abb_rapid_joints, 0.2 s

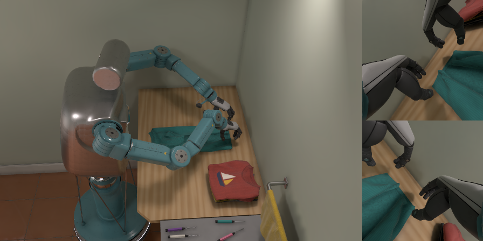R joints 72 7 -63 68 29 -70 44, 657 -19 848, 4 0 -100, 98 17 3, 45, tips 15 17 124, 21 77 125, 4 77 126. L joints 90 31 -95 83 50 -45 46, 655 119 851, 13 0 -99, -92 38 -12, 45, tips 15 -17 124, 21 -76 126, 4 -76 125. Torso joints 245. Base. Camera 221 -1229 2220, 11 70 -71, 99 -14 2
T_ROB_R: MoveAbsJ [72.4,7.5,-62.8,68.3,28.9,-69.8,44.0], vmax, fine, tool0;
T_ROB_R: g_MoveTo 44.8;
T_ROB_R: Set_thumb [15.3,16.9,124.3];
T_ROB_R: Set_index [21.5,76.7,125.3];
T_ROB_R: Set_middle [3.6,76.8,125.5];
T_ROB_L: MoveAbsJ [90.2,31.0,-95.3,82.6,49.6,-45.1,46.3], vmax, fine, tool0;
T_ROB_L: g_MoveTo 44.5;
T_ROB_L: Set_thumb [14.7,-16.8,124.2];
T_ROB_L: Set_index [21.4,-76.4,125.6];
T_ROB_L: Set_middle [3.8,-76.3,125.3];
Set_torso [245.4];
Set_base [0.0,0.0,0.0];

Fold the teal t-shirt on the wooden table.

T_ROB_R: MoveAbsJ [71.9,6.6,-63.1,65.7,28.5,-67.8,43.4], vmax, fine, tool0;
T_ROB_R: g_MoveTo 45.1;
T_ROB_R: Set_thumb [15.5,17.0,124.3];
T_ROB_R: Set_index [21.4,76.9,125.3];
T_ROB_R: Set_middle [3.7,76.9,125.5];
T_ROB_L: MoveAbsJ [89.7,27.8,-95.1,77.1,53.5,-45.1,44.2], vmax, fine, tool0;
T_ROB_L: g_MoveTo 45.1;
T_ROB_L: Set_thumb [14.8,-17.4,124.5];
T_ROB_L: Set_index [21.4,-75.7,125.6];
T_ROB_L: Set_middle [3.8,-77.3,125.3];
